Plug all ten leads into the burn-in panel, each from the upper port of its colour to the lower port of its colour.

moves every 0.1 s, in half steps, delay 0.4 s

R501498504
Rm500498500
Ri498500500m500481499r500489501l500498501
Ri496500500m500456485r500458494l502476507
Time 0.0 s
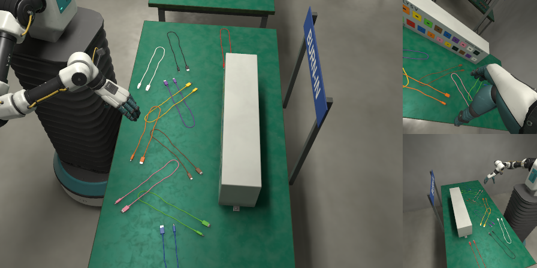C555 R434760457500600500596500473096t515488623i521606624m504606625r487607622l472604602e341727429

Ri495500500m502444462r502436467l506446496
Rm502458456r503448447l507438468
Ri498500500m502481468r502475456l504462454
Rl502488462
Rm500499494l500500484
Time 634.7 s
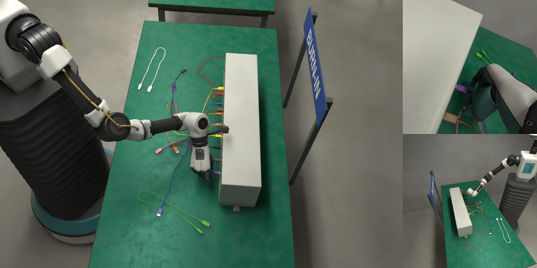C555 R516822429531595497487501401009t517530606i517565608m506543574r490540566l479539559e429753434

Rt500497500i500495500
Rt500496500i501495500
Rt500499500i500499500
Rt501508497i501494496m500500499r500500499l500500499
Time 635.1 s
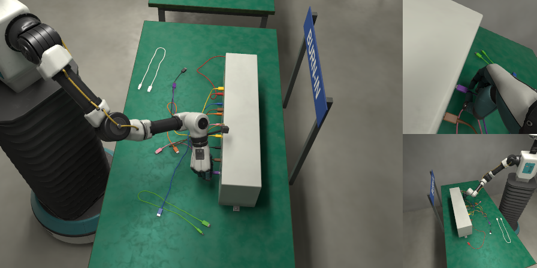C555 R516822429531595497487501401001t517535606i518558608m506543574r490540566l479539559e429753434

Rt502518491i503487490m500500497r500500497l500500498
Rt503525484i505479483l501500497
Rt504526482i506478481m500500497r500500497
Rt504526481m500500497r500500497l501501497
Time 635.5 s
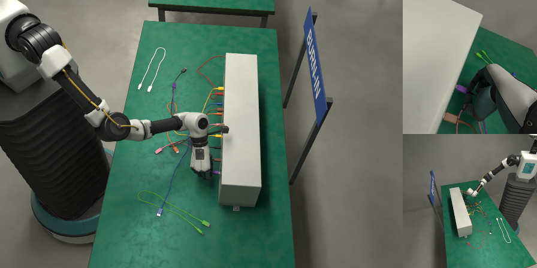C555 R516822429531595497487501401001t517533606i519554608m506543574r490540566l479539559e429753434

Rt504527480i506476479m500500497
Rm500500497r500500497l500500498
Rm500500497r500500497l500500498
hold
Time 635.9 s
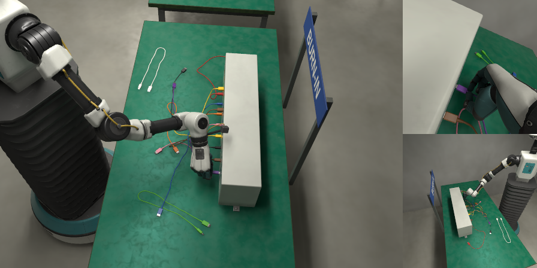C555 R516822429531595497487501401000t518537606i519552607m506543571r490540562l479539556e429753434

Rm500500497r500501498l500501498
R500498498
R504496498
R506496498m500501498r499501499l500501499
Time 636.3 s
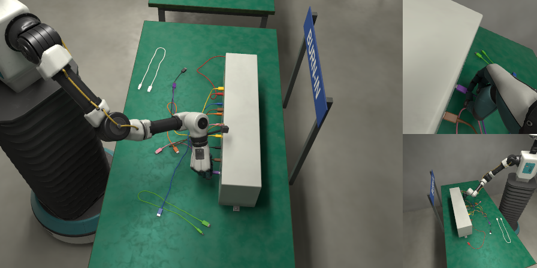C555 R516822429531595497487501401000t518537607i519552608m506543567r490540559l479540554e429753434

R508494500
R510494499
R512494499498502500500i506476477m500501499r500501499l500501499
R514494499
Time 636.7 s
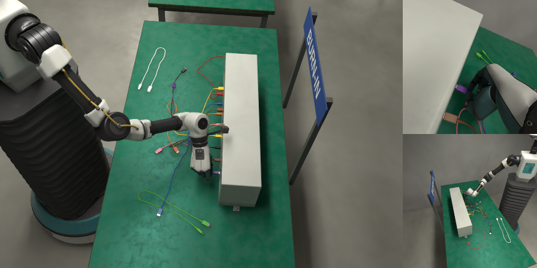C555 R516822429530595497487501401000t517537607i519552608m506543565r490541558l479540552e429753434

R514492501
R516490501
R516490499
R518490499
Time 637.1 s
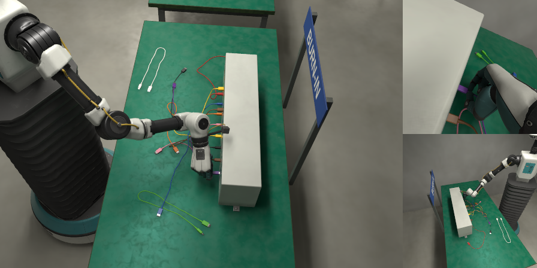C555 R516822429530595496487500401000t516538606i519553609m506545563r490542556l478542551e430754436

hold
hold
R514492499
hold
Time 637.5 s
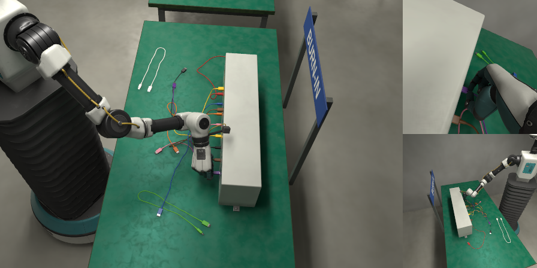C555 R517822429530595496487500401000t516538606i519553609m506545562r490542556l478542551e431754437

hold
hold
R516490501
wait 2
R508492500
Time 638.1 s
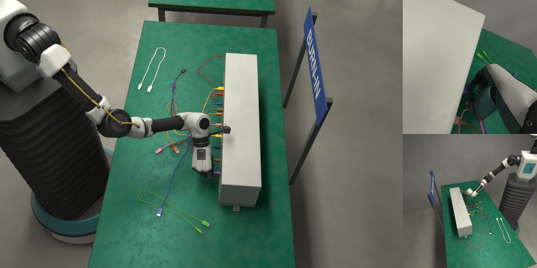C555 R517822429530595496487500401000t516538606i519553609m506545562r490542556l478542551e431754438

R500494500
R494496500
R492496500
R492496502
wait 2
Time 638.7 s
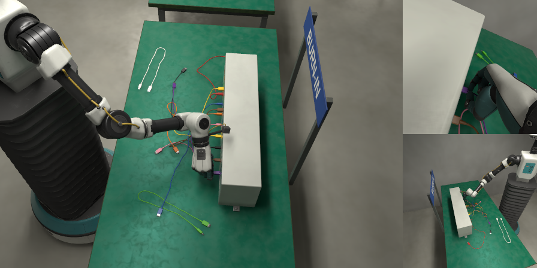C555 R517822429530595496487500401000t516538606i519553609m506545562r490542556l478542551e430754437

Rt505526481i506476478m500500501r500501500
Rt503516491i503486488m500499504r500499502l501498502
Rt502501499i500503497m500500507r500498506l501498506
Rt501491501i499512499m500497507r500498509
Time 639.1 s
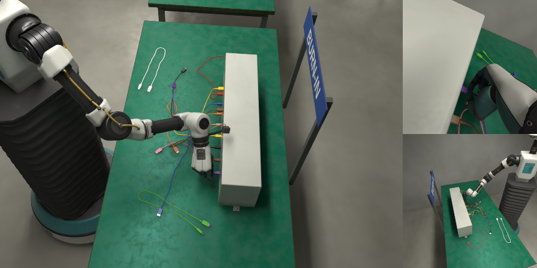C555 R517822429530595496487500401000t516538606i519553609m506545562r490542556l478542551e430754435

Rt501489501i498513499m500499507l500499504
Rt500489502i498511501m500500505r500500504
Rt500496500i499503501r500500502l500500502
Rl500500502
R496492502500498498500i500499500m500500501
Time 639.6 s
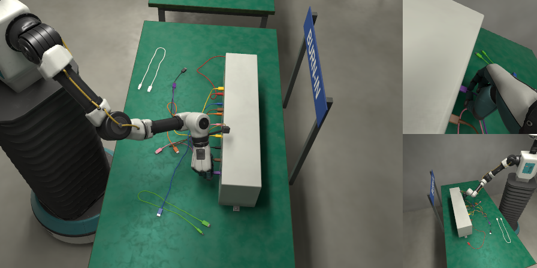C555 R516822429530595496487500401000t518538606i519556607m506544569r490540562l479540555e430754435

R488480501500496496500
R480472501500492492500l501500501
R478474501499488490500
R482482503498488492500
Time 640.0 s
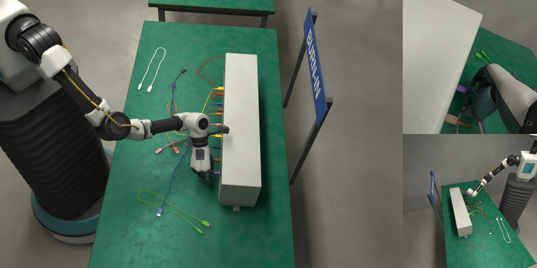C555 R516822429530595496486500401012t518528607i517566608m506544573r490540566l478540558e430754435

R490490503
R496496504500498498500
hold
hold
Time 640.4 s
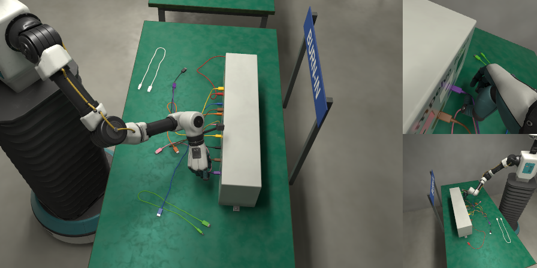C555 R514818429535594497492500400011t518528607i517565608m506544574r490540566l479539559e427750426

R497488516500490500500
R496476534500480500500t500498500i500502500
R495466550500470500500
R497462558500464502500t499497500i499503500
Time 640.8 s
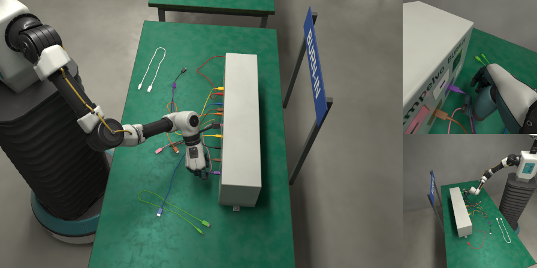C555 R512817429537593498495500400011t518528607i517565608m506544574r490540566l479539559e426749423

R496464564500460502500
R496466566500460500500i500501500
R496476566500460500500
R496482566500460500500
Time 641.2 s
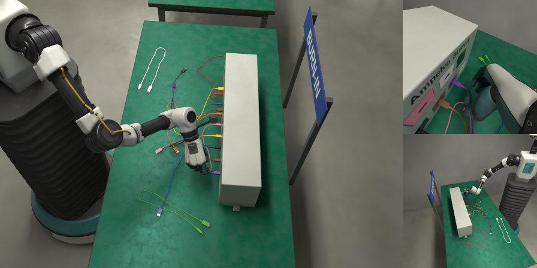C555 R512814435537593502507500400013t518527607i517567608m506544574r490540566l479539559e425747420

R496490566500460502500
R494496564500460502500
R495498558500458500500
R493500548500460500500
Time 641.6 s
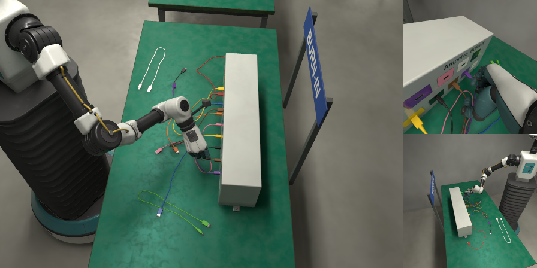C555 R511808447535593511531500405016t517525607i517569608m506544574r490540566l479539559e425743416

R490500537500460500500
R488500531500460500500
R487498523500460500500
R485498523500460502500
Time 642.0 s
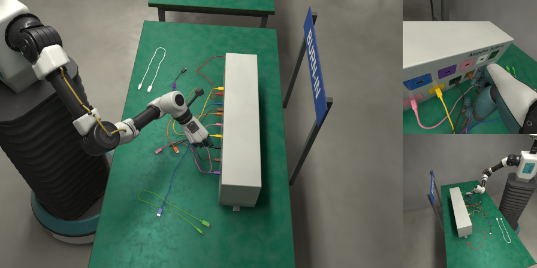C555 R510807460529593520556500417016t517525607i517569608m506544574r490540566l479539559e423746417

R480498531500460502500
R476500541500460500500
R471500552500460500500
R467500560500460500500
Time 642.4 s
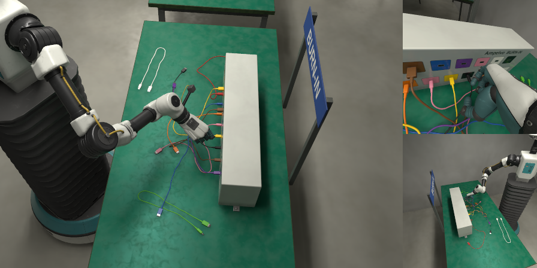C555 R508808468522594528579499439016t517525607i517569608m506544574r490540566l479539559e423742413

R466500564500460500500
R466500562500460500500
R471500552500460500500
R476498543500460500500
